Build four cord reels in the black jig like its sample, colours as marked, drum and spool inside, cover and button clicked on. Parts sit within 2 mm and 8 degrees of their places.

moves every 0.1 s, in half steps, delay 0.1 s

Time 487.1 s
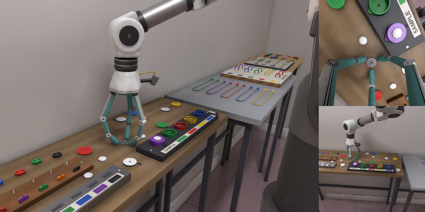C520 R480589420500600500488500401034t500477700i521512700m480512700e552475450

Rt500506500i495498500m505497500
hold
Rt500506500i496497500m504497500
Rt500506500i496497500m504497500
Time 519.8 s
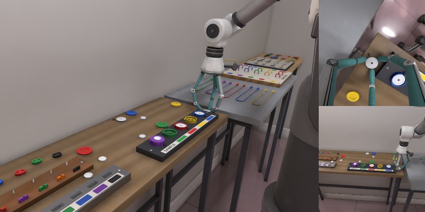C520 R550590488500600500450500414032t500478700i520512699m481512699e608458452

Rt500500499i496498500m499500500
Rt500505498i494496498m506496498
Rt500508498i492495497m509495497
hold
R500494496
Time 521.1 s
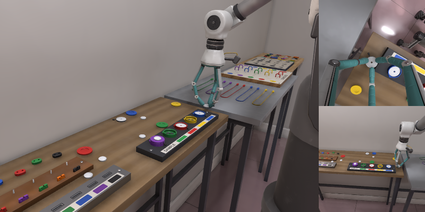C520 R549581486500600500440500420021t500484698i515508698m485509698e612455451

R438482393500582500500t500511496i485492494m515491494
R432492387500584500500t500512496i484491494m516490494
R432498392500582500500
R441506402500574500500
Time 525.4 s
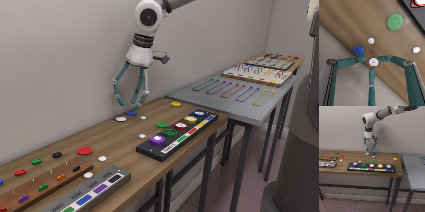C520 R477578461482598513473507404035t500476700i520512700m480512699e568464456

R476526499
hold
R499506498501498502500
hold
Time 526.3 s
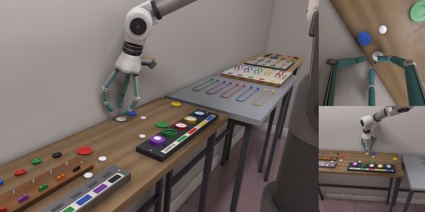C520 R470583461478597514491513401033t500477699i520512700m480511699e562467455

R501524497t500508498i490494497m510494497
R501520497t500495502i506503502m495503503
R502514499t500495502i507504502
R507506493
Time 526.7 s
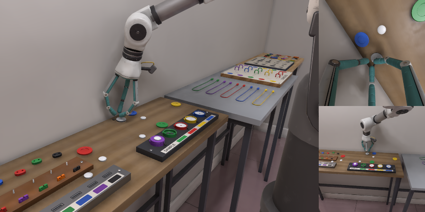C520 R470587461479597514491513401015t500484698i511506697m489507697e561469454

R514502489
R526502481
R532500477i504503502
R538500473i505503502
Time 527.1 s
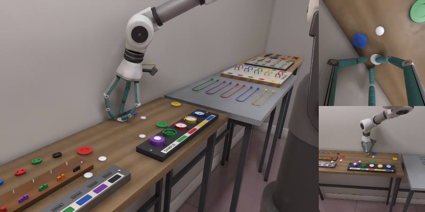C520 R471588460478597514491513401027t500479700i515509698m482510700e562469454

R538500471i506504503
R535500473i507504502
R529500479
R519492485i508504503
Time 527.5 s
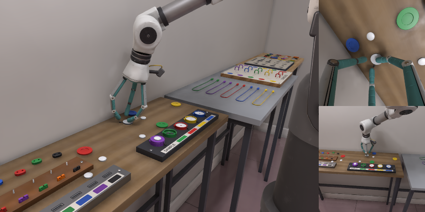C520 R477587456478596515491513401027t500479700i516509699m482510700e567468455

R512484492
R507484496i507504502
R502488496
Ri498499499
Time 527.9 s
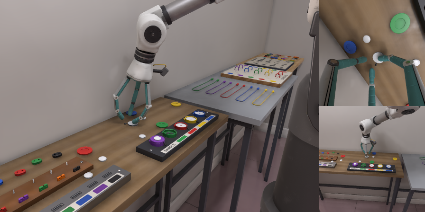C520 R479586455478597514491513401033t500479700i523513701m482510700e569467455

Ri496497499
Ri496497499
hold
R501492497501496497500t500494500i503502499m495503500
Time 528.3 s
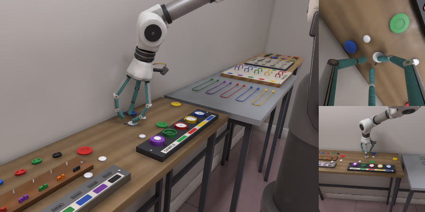C520 R479585455478597514491513401031t500479700i520511700m482510700e569467456

R501482497500490496500
R498470497500476488500t500496500
R497462499498460482500e483478504
R498458497496446476500
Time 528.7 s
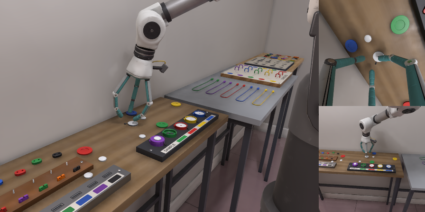C520 R479584455480597513497513401040t500473700i523513699m477513700e569466456

R504460495494438473500
R507474493491434472500
R509496492490434473500
R507516493489446479500
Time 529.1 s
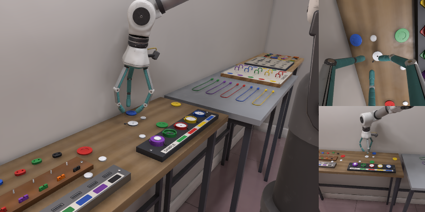C520 R480578454491599506530508405041t500473700i523513699m477513700e565463456

R504524495494466487500
R502520496497484495500
hold
hold
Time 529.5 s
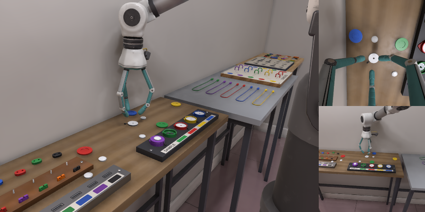C520 R482581453500600500552500415041t500473700i523513699m477513700e560465455

hold
hold
R506502494
R509506492
R510518493
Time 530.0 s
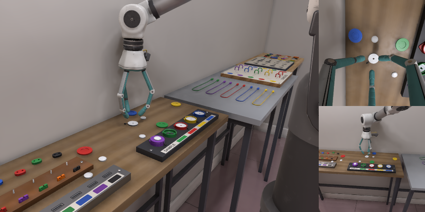C520 R482582453500600500553500415041t500473700i523513699m477513700e560465455

R507526496
R504532495
R502532496
R500524496
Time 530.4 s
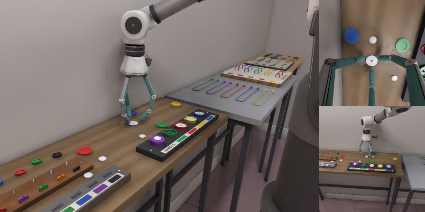C520 R483587452500600500553500415041t500473700i523513699m477513700e560467454

R501518497
hold
hold
hold
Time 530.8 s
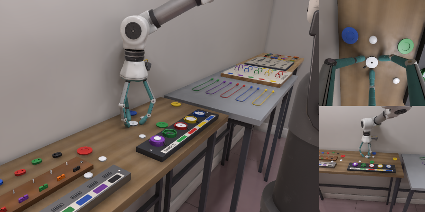C520 R483590452500600500553500415040t500473700i523513699m477513699e559469454

Rt500503500i498499500m502498500
Rt500505500i496498500m504497500
Rt500505500
Rt500505500i496498500m504497500
Rt500505500i496498500m504498500
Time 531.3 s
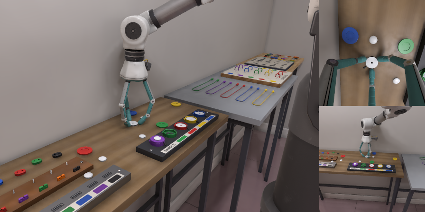C520 R483590452499600500553500415033t500477700i520511699m480511699e559469454

Rt500501500i501500500m504498500
Rt500503499i497498499m504498499
Rt500508497i491495497m509495497
Rm508495497
R502496496t500507498
R502492496i492494498m508495498
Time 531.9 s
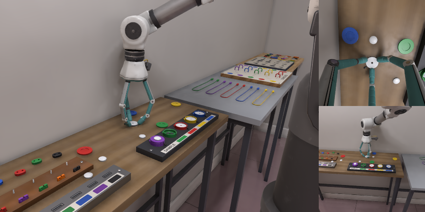C520 R483590452500600500553500415028t500481699i518511699m483510699e559469454

R501486497t500505499
R502480499500498500500t500504499i494496498m506497498
R501470497500492500500t500506498i492496497m508496497
R502462496500482500500t500507498i491495497m509495497
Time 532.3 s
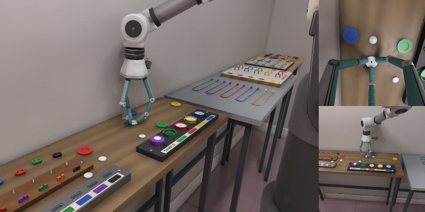C520 R483588452500600500553500415021t500483698i515509698m486508698e559469454

R506454491500458500500t500508498i489493497m510494497
R511450488500432500500t500509498i488493496m512493496e517468511
R525452479502412499500t500510497i486492495m513493495
R535462470502400499500t500511496i485491494m514492494
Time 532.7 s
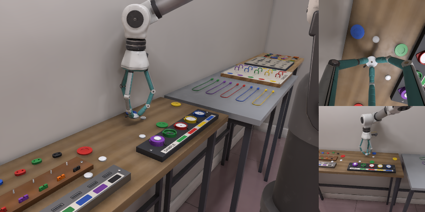C520 R484581452500600500573500432021t500483698i515509699m486508698e562465455

R546474461500396500500t500512496i484490494m515491494
R549484458499394498500
R553494456499392498500
R552496455499392498500
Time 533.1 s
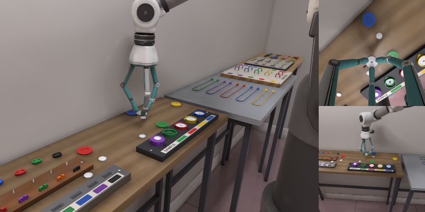C520 R491577446500600500599500484021t500483698i515509699m486508698e567461457

R552498455500392500500e538488504
R552498455500394500500e535486503
R554498455500394500500e537488502
R553498456499392498500e534490502
